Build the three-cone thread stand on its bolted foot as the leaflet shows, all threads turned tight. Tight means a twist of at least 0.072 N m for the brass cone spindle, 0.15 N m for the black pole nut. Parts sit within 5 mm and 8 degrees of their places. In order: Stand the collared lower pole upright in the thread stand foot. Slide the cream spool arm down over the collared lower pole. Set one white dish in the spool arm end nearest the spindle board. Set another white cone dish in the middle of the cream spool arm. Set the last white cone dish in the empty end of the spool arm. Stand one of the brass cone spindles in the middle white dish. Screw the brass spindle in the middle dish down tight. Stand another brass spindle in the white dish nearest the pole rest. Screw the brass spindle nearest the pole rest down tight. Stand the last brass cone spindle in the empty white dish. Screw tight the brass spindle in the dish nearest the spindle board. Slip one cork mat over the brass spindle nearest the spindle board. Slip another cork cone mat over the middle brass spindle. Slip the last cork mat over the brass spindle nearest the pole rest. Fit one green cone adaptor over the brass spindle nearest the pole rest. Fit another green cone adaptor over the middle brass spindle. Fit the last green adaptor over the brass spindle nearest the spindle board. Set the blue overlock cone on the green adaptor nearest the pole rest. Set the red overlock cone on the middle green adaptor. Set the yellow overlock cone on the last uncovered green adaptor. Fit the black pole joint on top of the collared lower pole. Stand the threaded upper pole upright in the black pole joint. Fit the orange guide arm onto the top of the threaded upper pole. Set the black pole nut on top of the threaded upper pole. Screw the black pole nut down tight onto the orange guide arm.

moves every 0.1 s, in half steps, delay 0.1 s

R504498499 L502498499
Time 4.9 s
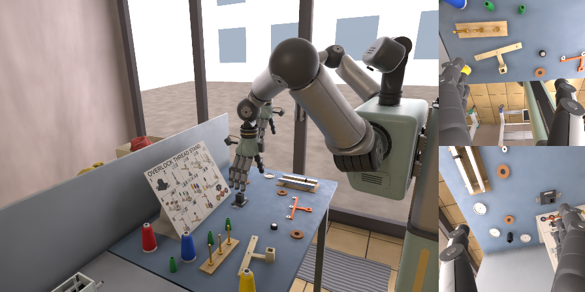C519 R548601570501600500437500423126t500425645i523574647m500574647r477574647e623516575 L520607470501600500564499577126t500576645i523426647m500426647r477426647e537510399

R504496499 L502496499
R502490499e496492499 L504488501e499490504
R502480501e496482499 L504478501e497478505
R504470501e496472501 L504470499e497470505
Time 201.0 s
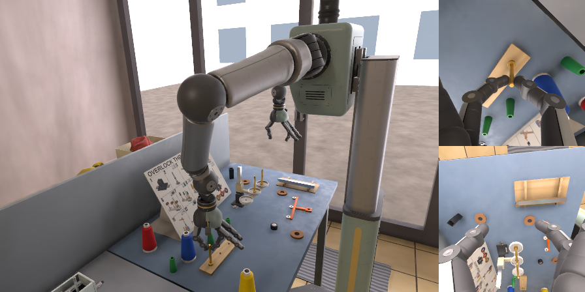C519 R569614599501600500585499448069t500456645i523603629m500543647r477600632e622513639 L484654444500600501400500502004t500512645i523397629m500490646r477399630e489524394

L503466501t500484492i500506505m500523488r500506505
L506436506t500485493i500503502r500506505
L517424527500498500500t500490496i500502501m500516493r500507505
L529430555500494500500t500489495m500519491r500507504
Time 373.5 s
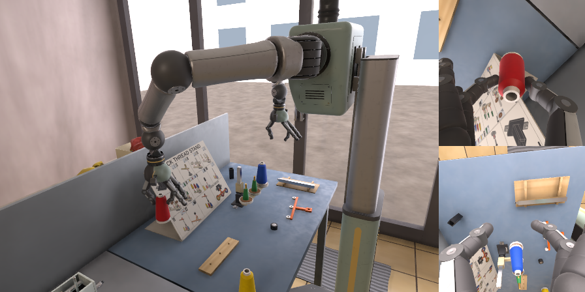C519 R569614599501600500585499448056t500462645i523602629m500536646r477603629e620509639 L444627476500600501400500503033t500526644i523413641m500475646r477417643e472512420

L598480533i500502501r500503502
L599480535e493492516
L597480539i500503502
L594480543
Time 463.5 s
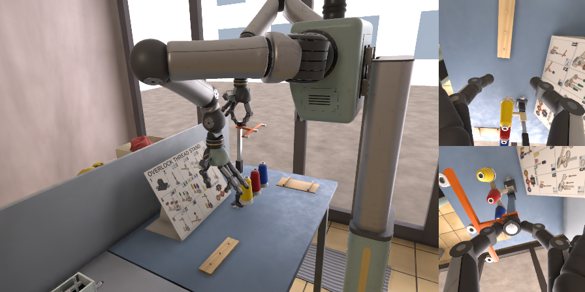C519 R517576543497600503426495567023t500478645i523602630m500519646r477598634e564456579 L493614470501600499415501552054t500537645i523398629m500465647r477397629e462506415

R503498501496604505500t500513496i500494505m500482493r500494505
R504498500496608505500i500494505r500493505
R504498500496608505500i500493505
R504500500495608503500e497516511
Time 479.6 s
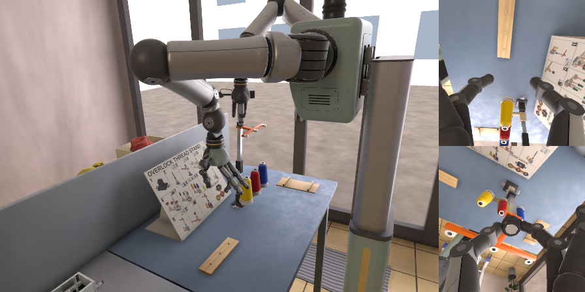C519 R517576543497600503509498600022t500479645i523591638m500518646r477590639e564460584 L493614471501600499415501552054t500537645i523398629m500465647r477397629e462506415

R504498500495608503500i500493504r500495503
R502498499498608504500i500493504r500495503
R502498499498606504500i500493503
R503498498495606503500e498516508
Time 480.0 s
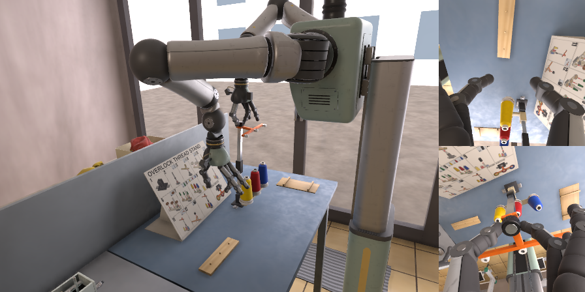C519 R517576543496600503578501562022t500479645i523583643m500518646r477585642e564463586 L493614471501600499415501552054t500537645i523398629m500465647r477397629e462506415

R504498500495608503500
R504498500495608503500
R502500499496608505500e495514508
R502498499498608504500
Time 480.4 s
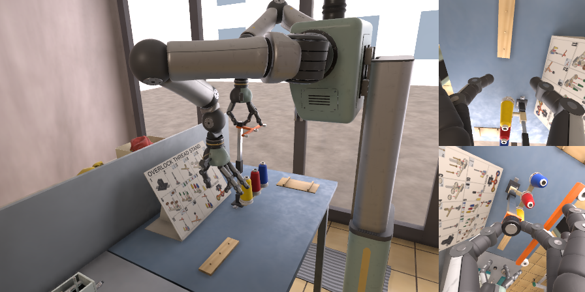C519 R517577543497600502599504487022t500479645i523578645m500518646r477584643e564467589 L493614470501600499415501552054t500537645i523398629m500465647r477397629e462506415

R503498498497608502500
R502500499495608503500e498516508
R502498499495608503500
R504498500495608503500
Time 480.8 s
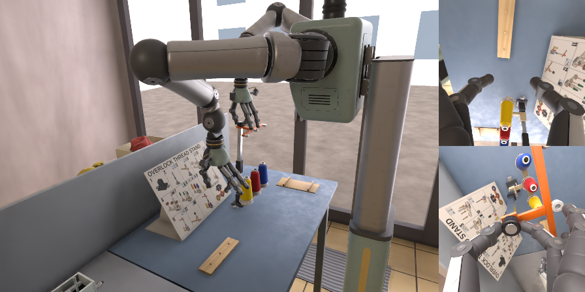C519 R517577543497600503559504419022t500478645i523578645m500518646r477584643e563470590 L493614470501600499415501552054t500537645i523398629m500465647r477397629e462506415

R503500501496606505500e499512506
R503500501498608504500
R502498499495610503500
R502498499495608503500
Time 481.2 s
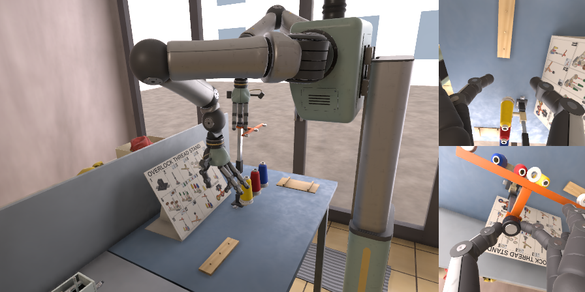C519 R517577543497600503482503402022t500478645i523578645m500518646r477584643e563473591 L493614471501600499415501552054t500537645i523398629m500465647r477397629e462506415

R503498501495608503500e498512504
R502498499496608505500
R503498501498606504500
R504500500495608503500e498514504
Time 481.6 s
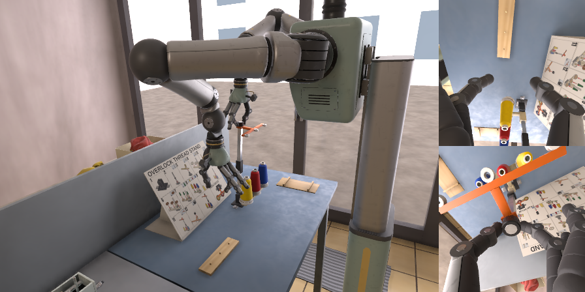C519 R517577543496600503416498446022t500478645i523578645m500518646r477584643e563476593 L493614471501600499415501552054t500537645i523398629m500465647r477397629e462506415

R502500499495600503500
R503498501498564501500
hold
hold
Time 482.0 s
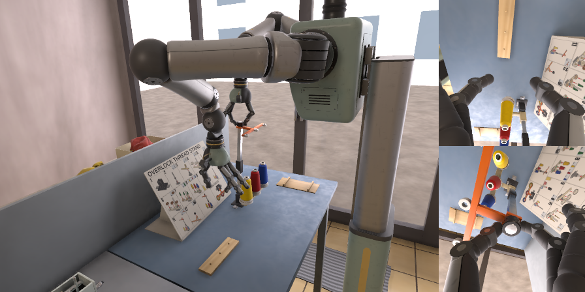C519 R517577543497600503401497510022t500479645i523578645m500518646r477584643e563478594 L493614471501600499415501552054t500537645i523398629m500465647r477397629e462506415

hold
hold
R503498498499502503500t500510497m500485495r500499500
Rt500503499m500495499
R503500501500500500500t500499500m500501500r500501500
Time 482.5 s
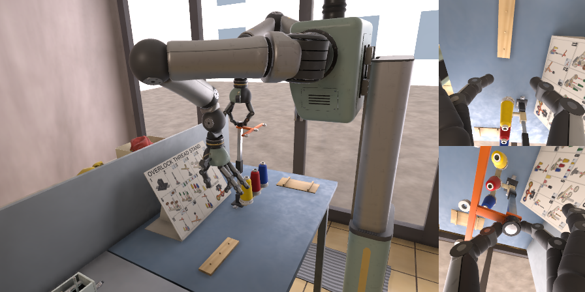C519 R517577543496600503401496511022t500478645i523578645m500518646r477583643e563478594 L493614471501600499415501552054t500537645i523398629m500465647r477397629e462506415

R503500501502492499500r500501500
R502500499502456499500t500499500
R503498498503416498500t500499500m500500499e501488494
R504498500504398495500t500497500i500503499m500503500r500502498
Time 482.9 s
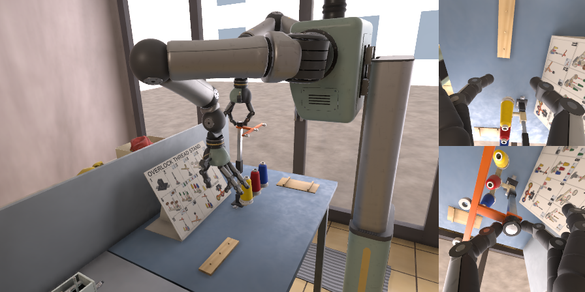C519 R517577543496600503400496498026t500477645i523578645m500520647r477584643e563478594 L493614471501600499415501552054t500537645i523398629m500465647r477397629e462506415

R504498500504394495500t500493500i500510495m500507500r500508495
R503498498503394498500i500513493r500511493e501488494
R503500501503394498500t500497500i500514492r500512492
R503500501505396497500i500512492r500508494
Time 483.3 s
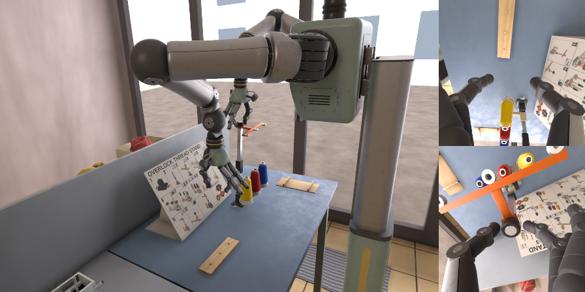C519 R517577543496600503431499428036t500472645i523586641m500526647r477590639e563475593 L493614471501600499415501552054t500537645i523398629m500465647r477397629e462506415

R503498498505396497500i500510493r500505495e498488492
R504498500505396497500i500508494r500504496
R504498500505394497500i500506495e500486493
R504498500504394495500
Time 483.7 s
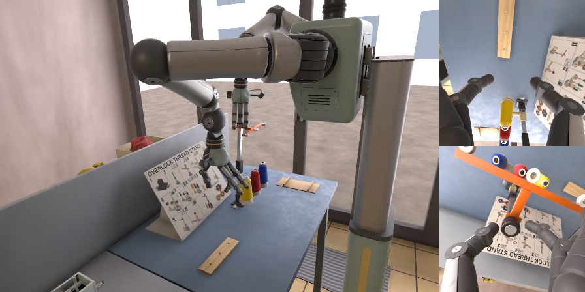C519 R517577543496600503502503400038t500471645i523599632m500527647r477596635e563472591 L493614471501600499415501552054t500537645i523398629m500465647r477397629e462506415

R503498501504394495500e499486491
R502500499503396498500
R503500501503396498500e502484492
R503498501505394497500
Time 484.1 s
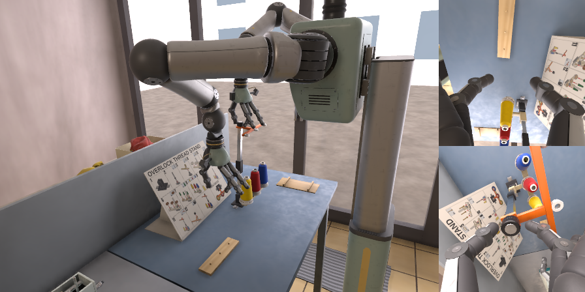C519 R517577543497600503573504432038t500471645i523602629m500527647r477596635e563469590 L493614471501600499415501552054t500537645i523398629m500465647r477397629e462506415

R503498501505394497500
R504500500503396498500
R503498501503396498500e501486490
R503498501505394497500
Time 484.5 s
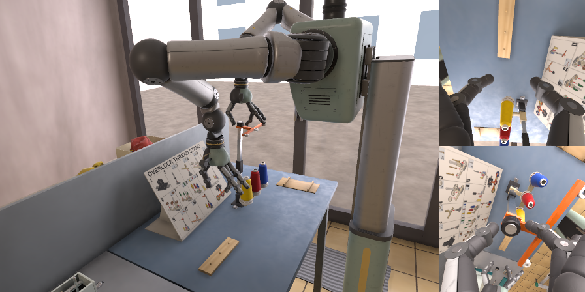C519 R517577543496600503600503504038t500471645i523602629m500527647r477596635e564467588 L493614470501600499415501552054t500537645i523398629m500465647r477397629e462506415

R502498499505394497500
R503498501505394497500e500488488
R503498501503402498500
R503498501502440499500
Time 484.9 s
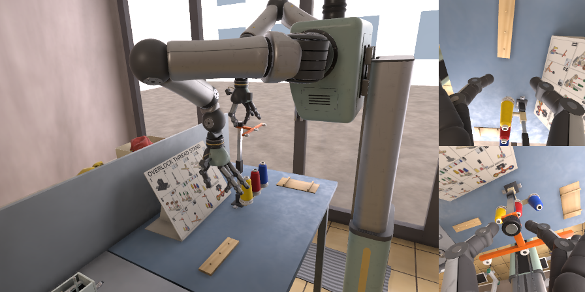C519 R517577543496600503567500574038t500471645i523602629m500527647r477596635e564463585 L493614471501600499415501552054t500537645i523398629m500465647r477397629e462506415

R502498499502480499500
hold
R502500499500500500500
hold
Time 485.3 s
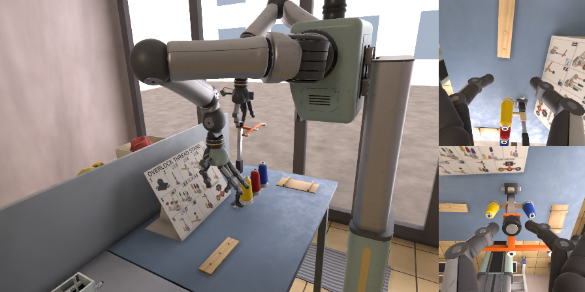C519 R517577543497600503544499590038t500471645i523602629m500527647r477596635e564462584 L493614471501600499415501552054t500537645i523398629m500465647r477397629e462506415

hold
Rt500502500m500498500r500507494
R503498501t500505500m500495500
R504496502m500495500
Rt500505500m500495500
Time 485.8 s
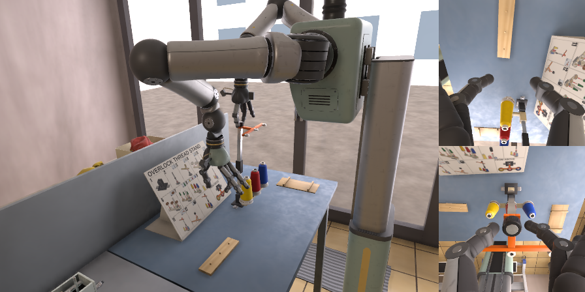C519 R517577543497600503544499590035t500473645i523602629m500526647r477599632e564462585 L493614471501600499415501552054t500537645i523398629m500465647r477397629e462506415

Rt500505500m500495500
R503500498t500505500m500495500
Rt500505500m500495500
Rt500502499m500495498r500501499
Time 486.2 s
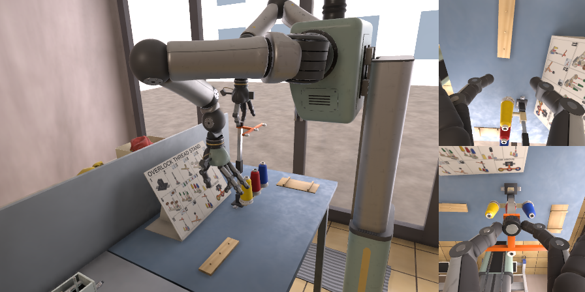C519 R517576544496600503545499590025t500478645i523602629m500521647r477601630e564462585 L493614471501600499415501552054t500537645i523398629m500465647r477397629e462506415

Rt500507497i500496503m500488495r500499501
Rt500511495i500494505m500481492r500495504
Rt500513495i500494505m500481492r500493506
R503498501i500494505m500481493r500493506
Ri500494505r500494505
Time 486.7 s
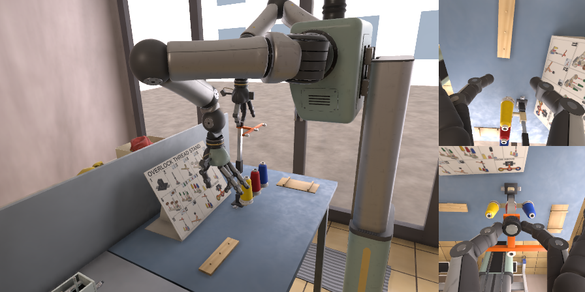C519 R517577543497600503545499590022t500479644i523598633m500519646r477597634e564462585 L493614471501600499415501552054t500537645i523398629m500465647r477397629e462506415

Ri500493505r500494504
Ri500493504
Ri500493504
R502498499500506500500i500493504r500496502
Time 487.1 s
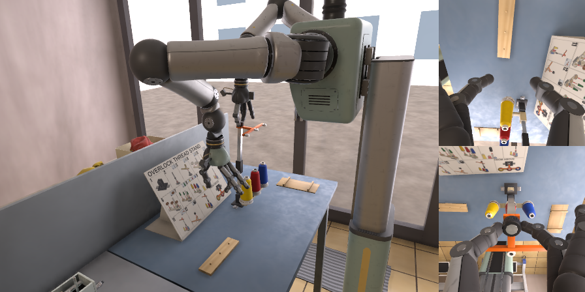C519 R517577544497600503545499590022t500479644i523590639m500519646r477589640e564462585 L493614471501600499415501552054t500537645i523398629m500465647r477397629e462506415

R502498499498540501500i500493504r500495503
R503498498497578502500i500493504r500495503e498510508
R504498500496598505500i500494503r500495503
R504498500496600505500e499512510
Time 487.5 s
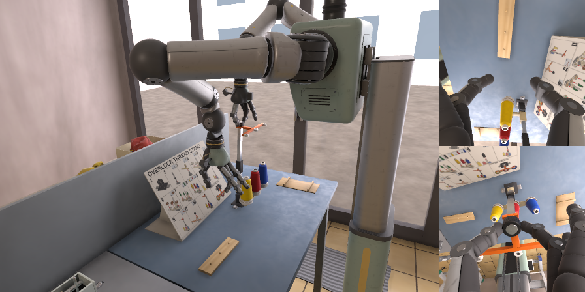C519 R517577543497600503569500573022t500479644i523582643m500519646r477585642e564463586 L493614471501600499415501552054t500537645i523398629m500465647r477397629e462506415

R503498498495600503500
R502498499495600503500
R502498499497600502500e497514507
R504498500498602504500
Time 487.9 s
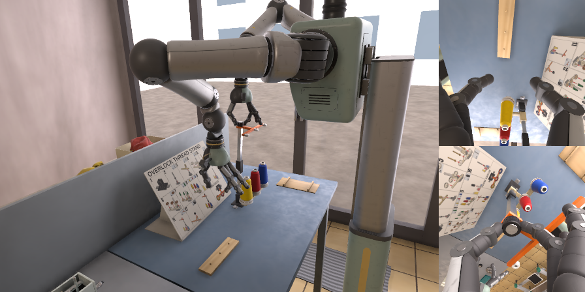C519 R517577543497600503600503506022t500479644i523578645m500519646r477582644e564466588 L493614471501600499415501552054t500537645i523398629m500465647r477397629e462506415

R503498498498600504500
R503498498495600503500e498514508
R502498499495600503500
R502498499496600505500
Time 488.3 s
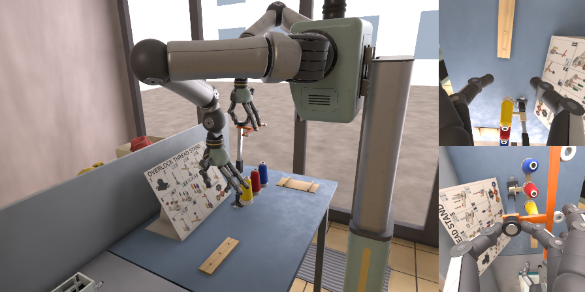C519 R517577543497600503577504436022t500479644i523578645m500519646r477582644e564469590 L493614470501600499415501552054t500537645i523398629m500465647r477397629e462506415

R503500501498600504500e498510504
R503498501498598504500
R502498499497598502500
R502498499495594503500
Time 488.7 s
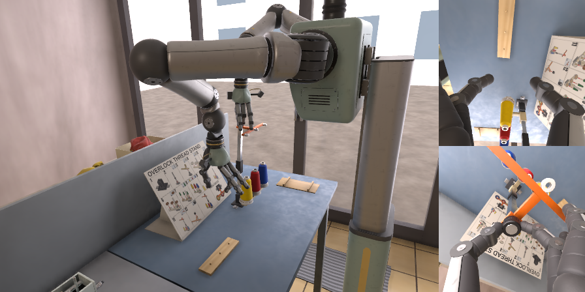C519 R517577543497600503513504401022t500479644i523578645m500519646r477582644e563472591 L493614471501600499415501552054t500537645i523398629m500465647r477397629e462506415

R503498501498558504500
R503498501501520502500
hold
R503498498500500500500
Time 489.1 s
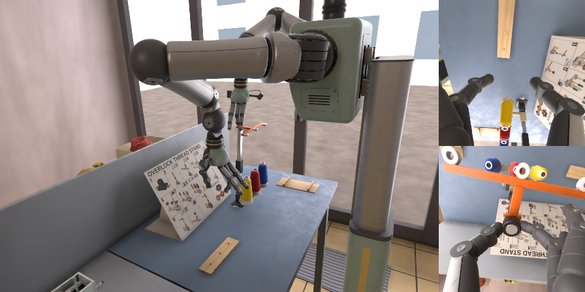C519 R517577543496600503469502405022t500479644i523578645m500519646r477582644e563474592 L493614471501600499415501552054t500537645i523398629m500465647r477397629e462506415

Rt500515495m500477491r500501499
Rt500523490i500501500m500467483
Rt500524489m500465481r500500499
Rt500524489i500499500r500498501
Rt500524489i500499500m500465481r500497501
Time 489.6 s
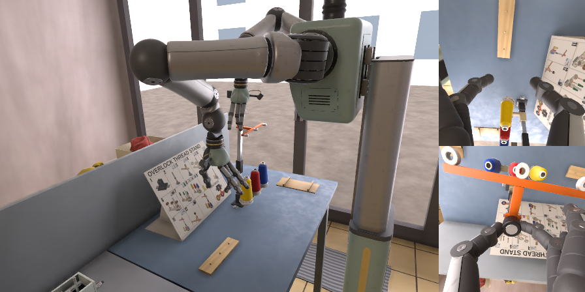C519 R517577543496600503469501405021t500480644i523578645m500518646r477581644e563474592 L493614471501600499415501552054t500537645i523398629m500465647r477397629e462506415

Ri500499500r500496502
hold
R503498501500502500500
R503498501500510500500
R503498501500520500500e496500498
R503498498500524500500
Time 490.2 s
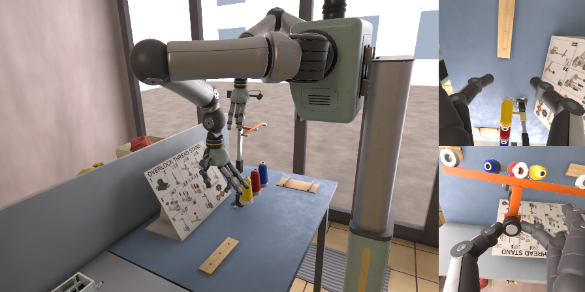C519 R517577543497600503464501407021t500480644i523578645m500518646r477578645e563474592 L493614471501600499415501552054t500537645i523398629m500465647r477397629e462506415

R503498498498524501500
R503498501498524501500
R503498501500526500500
R502498499501524502500
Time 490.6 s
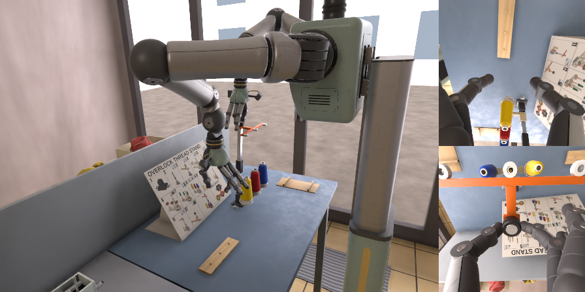C519 R517577543497600502447500415021t500480644i523578645m500518646r477578645e563475593 L493614471501600499415501552054t500537645i523398629m500465647r477397629e462506415

R502498499501524502500
R504498500498524501500e502496499
R504498500498524501500
R503498501500524500500
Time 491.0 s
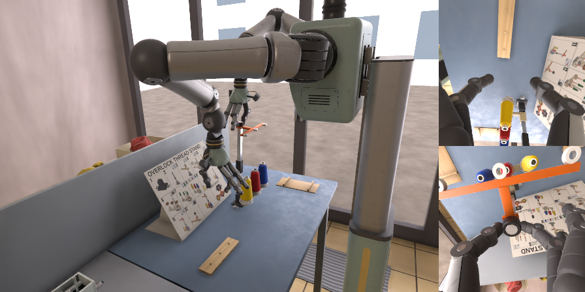C519 R517577543496600503433500426021t500480644i523578645m500518646r477578645e563475593 L493614471501600499415501552054t500537645i523398629m500465647r477397629e462506415

R503498501500524500500
R502498499498524501500
R504498500498526501500
R504498500500526500500
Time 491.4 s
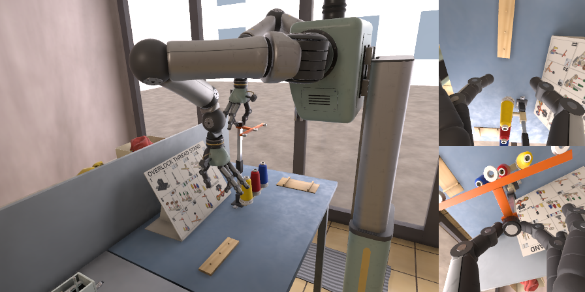C519 R517577543497600502420499440021t500480644i523578645m500518646r477577645e563476593 L493614471501600499415501552054t500537645i523398629m500465647r477397629e462506415

R503498501500524500500
R502498499500524500500
R503498498499524503500
R503498498499518503500
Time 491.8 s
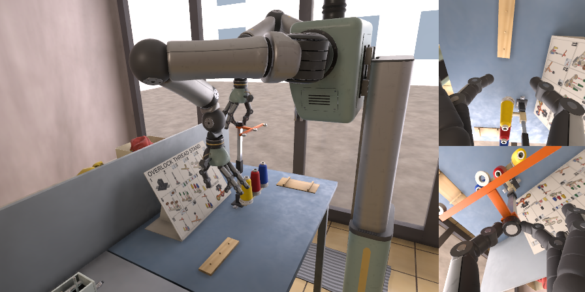C519 R517577543497600503411498455021t500480644i523578645m500518646r477577645e563476593 L493614471501600499415501552054t500537645i523398629m500465647r477397629e462506415

R504498500500512500500
R503498501500510500500
R503498501500508500500
R503498501500508500500
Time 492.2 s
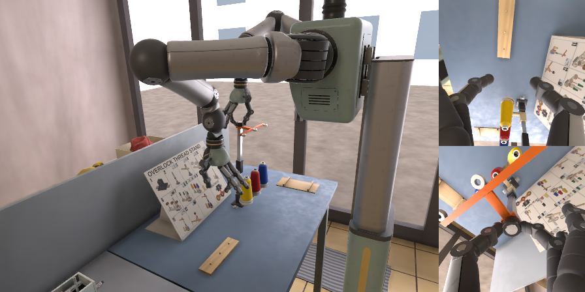C519 R517577543496600503407498463021t500480644i523578645m500518646r477577645e563477594 L493614471501600499415501552054t500537645i523398629m500465647r477397629e462506415

R503498498500510500500
R503498498500510500500
R504498500500508500500
R503498501500508500500
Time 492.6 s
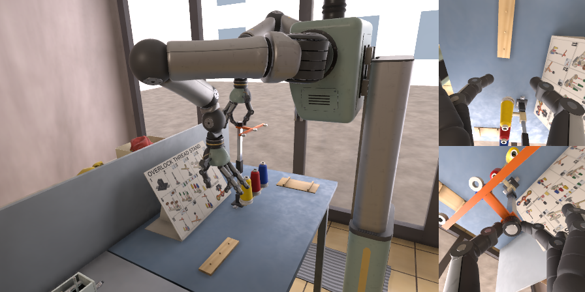C519 R517577543497600503405498469021t500480644i523578645m500518646r477577645e563477594 L493614471501600499415501552054t500537645i523398629m500465647r477397629e462506415

R502498499500498500500
R503498498
hold
hold
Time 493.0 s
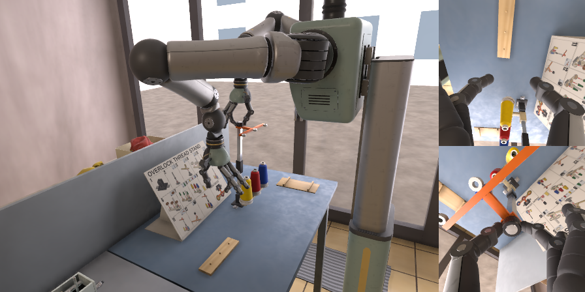C519 R517577543497600503405498468021t500480644i523578645m500518646r477577645e563478594 L493614471501600499415501552054t500537645i523398629m500465647r477397629e462506415

hold
R503498501500508500500
R503498501500512500500
R504498500500510500500
R504498500
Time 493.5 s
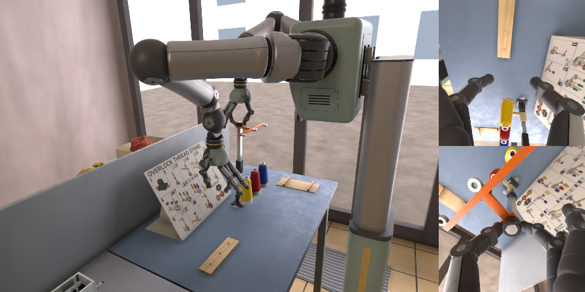C519 R517577543497600503404498472021t500480644i523578645m500518646r477577645e563478594 L493614471501600499415501552054t500537645i523398629m500465647r477397629e462506415

hold
hold
R504498500500486500500
R504498500502472499500
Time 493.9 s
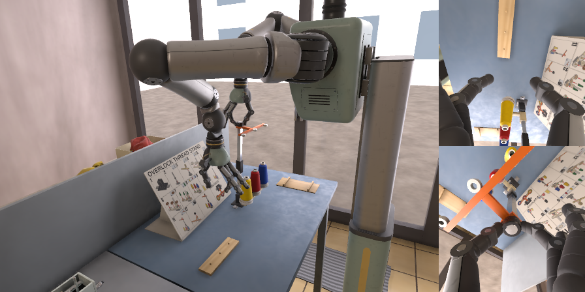C519 R517577543497600503404498472021t500480644i523578645m500518646r477577645e563478594 L493614471501600499415501552054t500537645i523398629m500465647r477397629e462506415

R503498501502478499500
R502498499
hold
hold
R503496501
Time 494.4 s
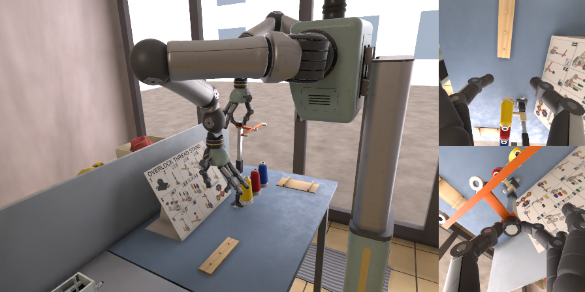C519 R517577543497600503408498460021t500480644i523578645m500518646r477577645e563478594 L493614471501600499415501552054t500537645i523398629m500465647r477397629e462506415

R503494501
hold
hold
R503496498
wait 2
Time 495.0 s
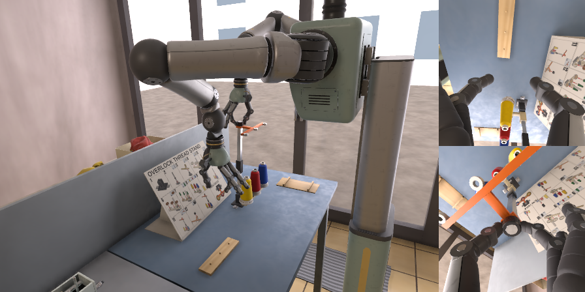C519 R517576543497600503408498460021t500480644i523578645m500518646r477577645e563477594 L493614471501600499415501552054t500537645i523398629m500465647r477397629e462506415

hold
hold
R504496500
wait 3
R502500499
R502504499
hold
hold
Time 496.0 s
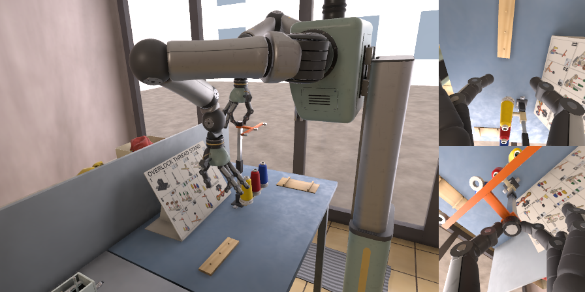C519 R517577543497600503408498460021t500480644i523578645m500518646r477577645e563478594 L493614471501600499415501552054t500537645i523398629m500465647r477397629e462506415

hold
Rt500513496m500481493
Rt500499500m500499500
Rm500501500
hold
Rt500500499
Rt500499500m500500499
Rt500495500i500502499m500504500r500502499
R506494501t500492500i500512493m500508500r500513493
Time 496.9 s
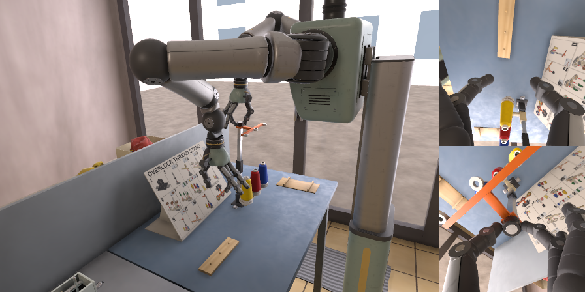C519 R517577543497600503408498460026t500477644i523578645m500521646r477578645e563478594 L493614471501600499415501552054t500537645i523398629m500465647r477397629e462506415

R510470505i500517491r500519489e519472500
R519448516t500496500i500516490m500504500r500519488e539448499
R543456544i500513491r500512491e569460521
R563474569i500506495r500507494e593490544
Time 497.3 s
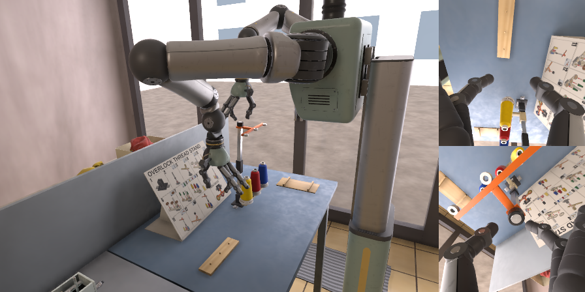C519 R519570546496600503408498460040t500470645i523595635m500528646r477597634e567472594 L493614470501600499415501552054t500537645i523398629m500465647r477397629e462506415

R573486584497500499500r500504496e610508552
R570488584i500504497r500503497
R559488569i500504496
R544490548
